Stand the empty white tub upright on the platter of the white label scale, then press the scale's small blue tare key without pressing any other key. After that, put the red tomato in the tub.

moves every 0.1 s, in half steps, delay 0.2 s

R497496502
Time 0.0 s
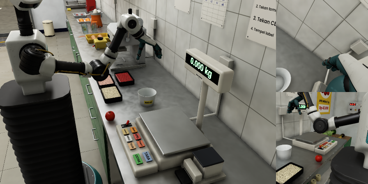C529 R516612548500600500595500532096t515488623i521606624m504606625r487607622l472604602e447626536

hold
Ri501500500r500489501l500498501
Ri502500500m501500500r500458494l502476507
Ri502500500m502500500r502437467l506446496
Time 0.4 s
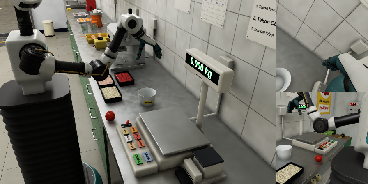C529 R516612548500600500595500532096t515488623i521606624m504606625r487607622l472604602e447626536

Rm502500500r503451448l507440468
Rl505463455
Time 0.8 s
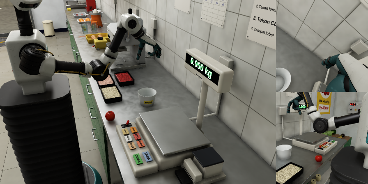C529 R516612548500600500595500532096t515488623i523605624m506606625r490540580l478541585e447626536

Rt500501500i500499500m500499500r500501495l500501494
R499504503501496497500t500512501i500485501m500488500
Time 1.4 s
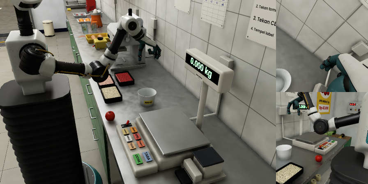C529 R517614549502600502594498535079t515499624i523591625m506595625r490540566l479539560e447628535

R511562514512472485500t500513500i500488500m500488500
R509570515512470485500t500511500i500488500m500488500
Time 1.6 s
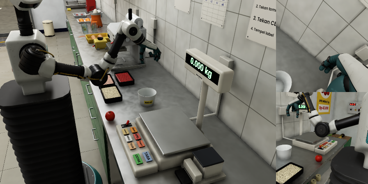C529 R518619550506600505590492542064t515507624i524585625m506588625r490540566l479539560e445632534

R506572513512468485500t500510500i500495500m500488500
R498574513512466485500t500502500i500495500m500495500
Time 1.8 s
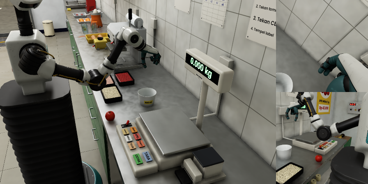C529 R520626552510599510585486551049t515515625i524577625m506580625r490540566l479539560e444638531

R495576510510466486500t500502500i500498500m500496500
R490576511509466488500t500502500i500498500
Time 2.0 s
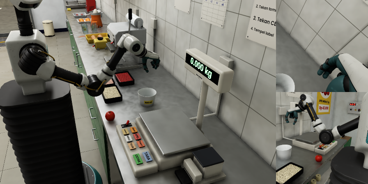C529 R521633553513598515578480559037t515521624i524573625m506572625r490540566l479539560e441644527

R487576510508466490500t501510498i499495499m500494498r500500498l500501498
R483572506508466490500t500504499i500498499m500498499r500500499l500500499
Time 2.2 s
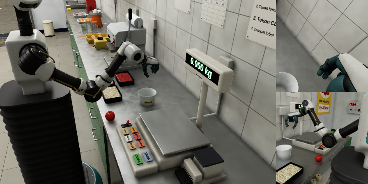C529 R520641554516597520570475567035t515521625i524571625m506571625r490540566l479539560e438651522

R479568504507468493500t500499500i500501500m500501500r500500501l501500500
R478562502504472495500r500500501
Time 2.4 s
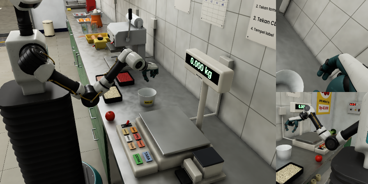C529 R519649555516596524560471574027t516526624i523568625m506568624r490540565l478539559e436655517

R479554504502476496500l500500501
R478546502501478497500
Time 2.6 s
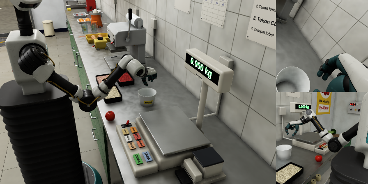C529 R517656556516595528551468580030t515525624i524569625m506569625r490540566l479539559e433659512

R478538502501482497500
R482530502501486497500
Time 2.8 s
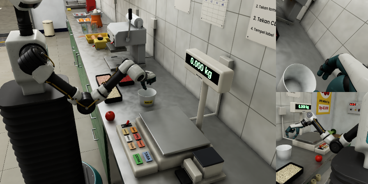C529 R515662556515594530544467584032t515524624i524570625m506570625r490540566l479539559e431661509

R487524501501488497500
R491514501
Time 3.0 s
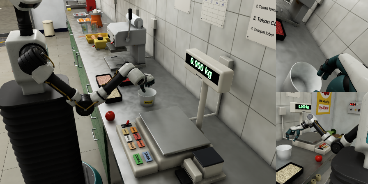C529 R513666556514594531538466586032t515523624i524570625m506570625r490540566l478539560e430663507

R494504501500496500500
hold
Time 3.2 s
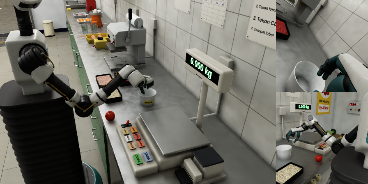C529 R512669556513594532535466587032t515523624i524570625m506570625r490540566l478539560e429664506

hold
hold
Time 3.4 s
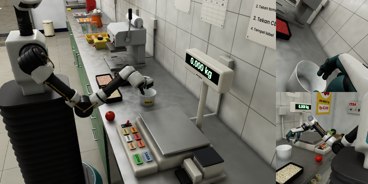C529 R512669556513594532534466588032t515523624i524570625m506570625r490540566l478539560e429664505

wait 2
R496494500
hold
R497494502
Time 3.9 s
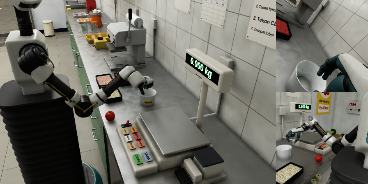C529 R512669556512594532534466588032t515523624i524570625m506570625r490540566l478539560e429664505

hold
hold
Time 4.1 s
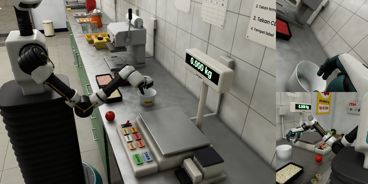C529 R512668556513594532534466588032t515523624i524570625m506570625r490540566l478539560e429664505

R494512501t500503500i500499500m500499500
R492530502t501509498i500496499m500496499r500500498l501500498
R490544504t500504500i500498500m500499500r500500499l501500500
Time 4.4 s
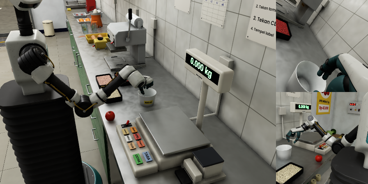C529 R512669556513594532534466588032t515523624i524570625m506570625r490540566l478539560e429664505

R494546506t500509498i499496499m500496499r500500498l500501498
R497542507t499499500i500501500m500500501r500500501l500500501
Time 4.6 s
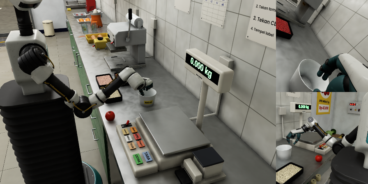C529 R511673556512594532534466588024t516529623i524568625m506568624r490540565l479539559e428665505

R499536506t499495501i500501501m500501501
R499526506
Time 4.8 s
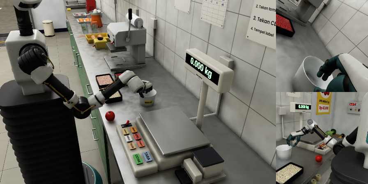C529 R511678557512594532534466588020t515532623i523566624m506566624r490540564l479539558e426666505

R498518504t500496501
R499508503
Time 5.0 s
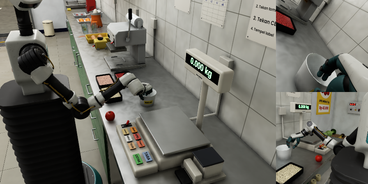C529 R511681557512594532534466588025t515528624i523568625m506568625r490540566l479539559e425667505

hold
R498496501
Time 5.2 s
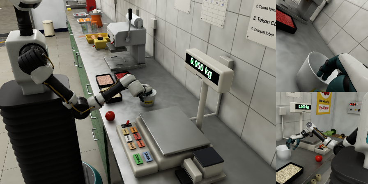C529 R511683557512594532534466588028t515526624i523568626m506568625r490540566l479539560e424667505

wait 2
Rt500505500i500494500m500495500
hold
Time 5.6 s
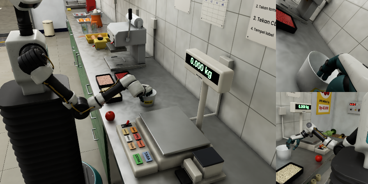C529 R511683557512594532534466588028t515526624i523568626m506568625r490540566l479539560e424667505

Rt500505500i500494500m500495500
Rt500504500i500493500m500495500
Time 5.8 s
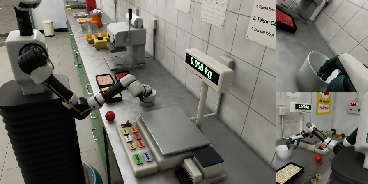C529 R511683557512594532534466588026t515526624i523567626m506567625r490540566l479539560e424667505

Rt500504500i500494500m500495500
Rt500504500i500493499m500495500
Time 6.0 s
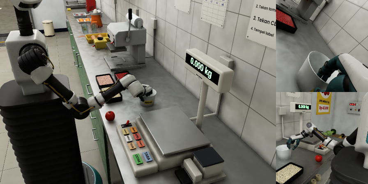C529 R511683557512594532534466588016t515531624i523562626m506563625r490540566l479539560e424667505

Rt500504500i500493499m500495500
Rt500504500i500494500m500495500
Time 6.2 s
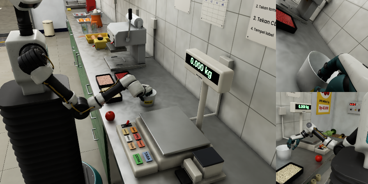C529 R511683557512594532534466588010t515533624i524557626m506559626r490540566l479539560e424667505

Rt500504500m500494500
Rt500501500i500498500m500497500
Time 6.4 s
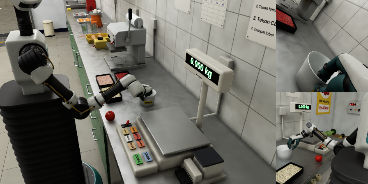C529 R511683557512594532534466588004t515536624i524553626m506556626r490540566l479539560e424667505

Rt500504498i499496498m500499498r500500499l500500499
Rt501508497i499495498m500498498r500500497l500500497
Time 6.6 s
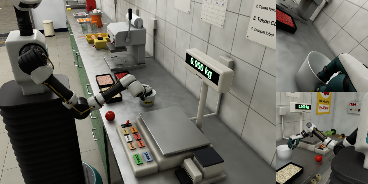C529 R511683557513594532534466588001t515536625i524552626m506553626r490540566l479539560e424667505

Ri499497498l501500497
Ri499496499m500497499r500500497
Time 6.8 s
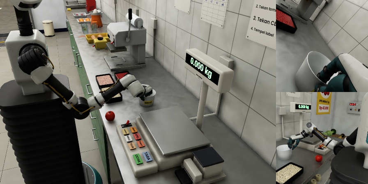C529 R511683557513594532534466588001t515536624i524551626m506553626r490540566l479539559e424667505

Rr500500497l501501498
Rm500496498l500500498
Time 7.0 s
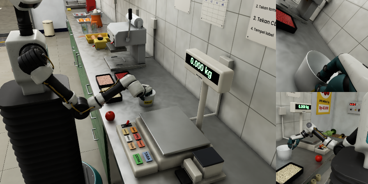C529 R511684557512594532534466588000t515537624i524551625m506554625r490540563l479539557e424667505

Rt501506499m500497499r500500497l500500498
R497494502r500501498l500501498
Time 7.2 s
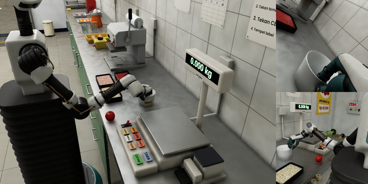C529 R511683557512594532534466588000t515537624i524551626m506553625r490540561l479540556e424667505

R497480502i499497499
R498460501r499501499l500501499
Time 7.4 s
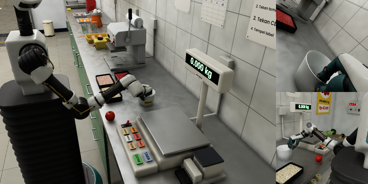C529 R511683557512594532534466588000t515537624i524550626m507553625r491540560l479539554e424667505

R498436501
R498420501
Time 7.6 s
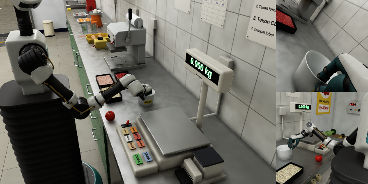C529 R511682557512594532534466588000t515537625i524551626m507554626r491541559l479540553e424667505

R498406501
R498396497500502500500
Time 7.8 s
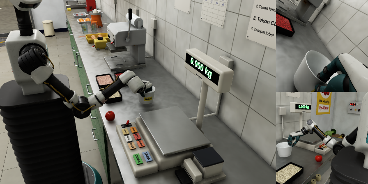C529 R511677557513594532534466588000t515537625i524551626m507554626r490541559l479541553e426666506

R502402477500508500500
R508414455500518500500
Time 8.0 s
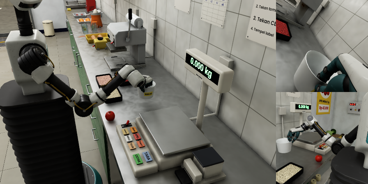C529 R511668558513594532534466588000t515537625i524551626m507554626r490541559l478541553e429664507

R513444429500526500500
R515472413500532500500t501508497i499496498m499496498r500501499
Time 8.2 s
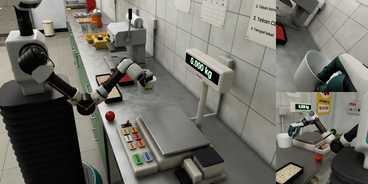C529 R512656555514594531537466586000t515537625i524551626m507554626r490541559l478541553e432662506

R517492405501536502500l500501499
R519494406500536500500t501509497r500501498
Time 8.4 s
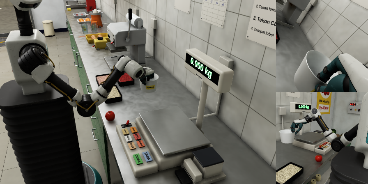C529 R513652549516594530543466583000t515537625i524551626m507554626r490541559l478541553e434661502

R518498407500536500500r500501498l500501499
R518496407500536500500t501505499i499497499m500497499r500501499
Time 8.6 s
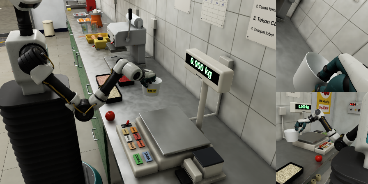C529 R516651537520594528556466575000t515538624i524551626m506554626r490542558l478541552e433662493

R517496405500536500500l501499500
R518496404500536500500m500497498r500500501l501499501
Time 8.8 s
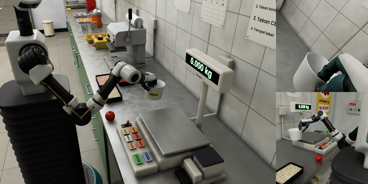C529 R518651527523594525565466568000t515538624i524551626m506554626r490542557l478542552e432662485

R519498406500536500500
R519496406499536498500
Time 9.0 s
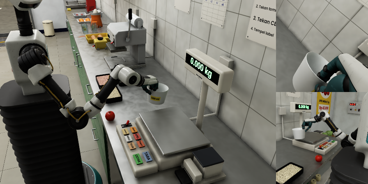C529 R520651517526594522573466559000t515537624i524551626m506554626r490543557l478541552e430662476

R519496406499536498500
R518496407500536500500
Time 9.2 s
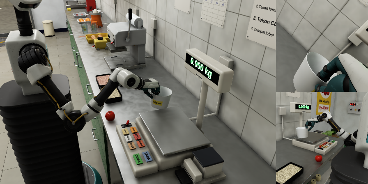C529 R522651507529594519580466550000t515537624i524551626m506554625r490543558l479541553e428660468

R518496411500536500500
R516498420498532501500
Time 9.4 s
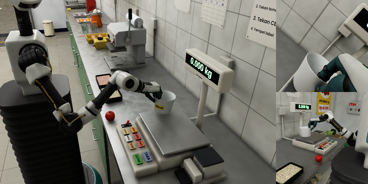C529 R525651497531594515585465539000t515537624i524551626m506554625r490543558l479541553e426658460

R514506431497528499500
R511514442499524498500
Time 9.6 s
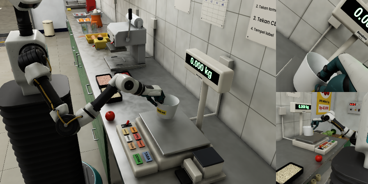C529 R527651488532594511590466528000t515537624i524551626m506554625r490543558l479541553e424655454

R507524458500518500500
R505530474500510500500
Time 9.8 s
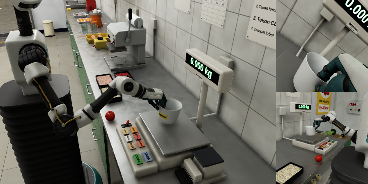C529 R528652481533594508592466520000t515537624i524551626m506554625r490543558l479541553e423653451

R501528490
R499524498499502498500
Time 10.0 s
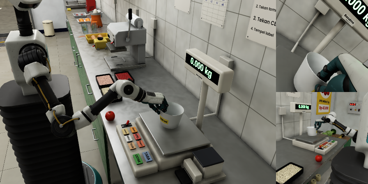C529 R529655477533594506593466515000t515537624i524551626m506554625r490543558l479541553e422653448

hold
R497502502
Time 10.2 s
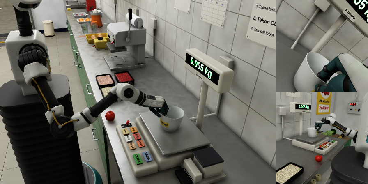C529 R529658476534594506593466514000t515537624i524551626m506554625r490543558l479541553e420654448

hold
hold
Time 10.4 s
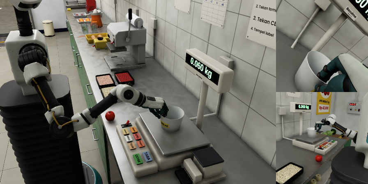C529 R529659476534594505593465514000t515537624i524551626m506554625r490543558l479541553e420655449

hold
Rt500503499i500498499m500499499
